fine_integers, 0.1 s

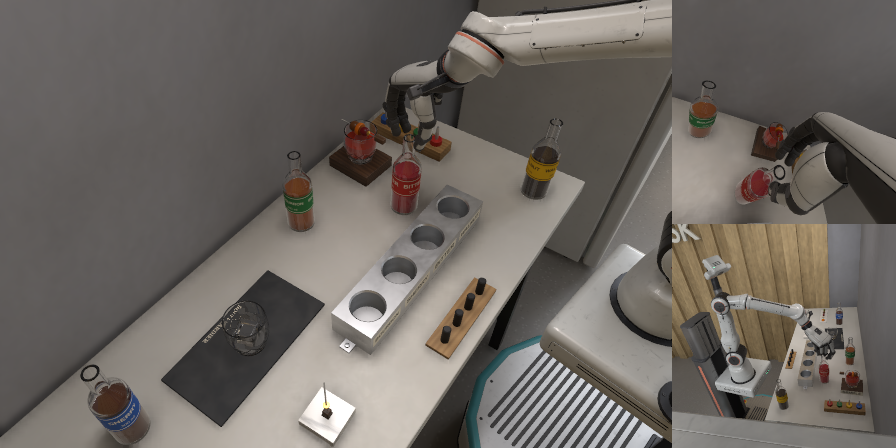R 593 109 210, 0 0 -100, 97 -25 0, 39, tips 21 36 177, 34 97 178, 9 97 178, -14 57 94, -31 56 84. Base. Camera 54 809 916, 50 -45 -74, -69 -72 -3
59280,10897,21044,24806,19236,-60,3930,2095,3622,17661,3393,9676,17785,859,9688,17817,-1385,5720,9390,-3066,5556,8431,0,0,0

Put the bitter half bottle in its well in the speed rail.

59213,10901,19288,24820,19219,-21,3922,2114,3623,17680,3399,9697,17790,856,9709,17824,-1388,5726,9409,-3041,5556,8433,0,0,0
